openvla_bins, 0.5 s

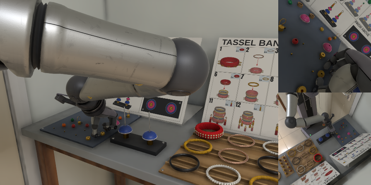R -108 125 751, -8 93 37, 58 -26 77, 13, tips 14 21 90, 14 56 91, 5 37 62, -8 34 55. Base. Camera 1143, -3 -96 -29

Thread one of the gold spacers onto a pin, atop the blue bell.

128 130 129 128 128 128 34 129 128 128 128 129 128 128 128 130 128 128 129 128 128 128
